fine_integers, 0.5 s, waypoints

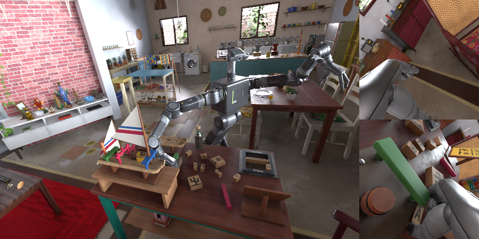R 190 -754 964, 18 -18 -97, 70 71 0, 24, tips 15 19 125, 15 74 125, 6 43 74, -10 40 66, -21 39 59. L 567 206 1343, 0 0 -100, -100 0 0, 96, tips 15 12 123, 21 -106 124, 4 -106 125, -13 -107 122, -28 -104 102. Base. Camera 891 -1081 1710, -76 47 -45, 56 82 -10
18990,-75352,96426,10991,26831,-1443,2445,1521,1927,12479,1513,7395,12540,570,4348,7391,-961,4026,6568,-2091,3918,5925,56678,20645,134322,-22220,22208,15,9600,1506,1200,12308,2108,-10565,12424,400,-10618,12530,-1252,-10691,12154,-2813,-10437,10222,0,0,0

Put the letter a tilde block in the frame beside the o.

19648,-74287,99016,10821,26515,-1619,710,1519,2902,12298,1603,6498,12370,667,4339,7203,-961,4026,6268,-2091,3918,5625,56674,20630,134325,-22230,22217,25,9600,1506,1200,12308,2108,-10565,12424,400,-10618,12530,-1252,-10691,12154,-2812,-10437,10222,-9,-10,-1
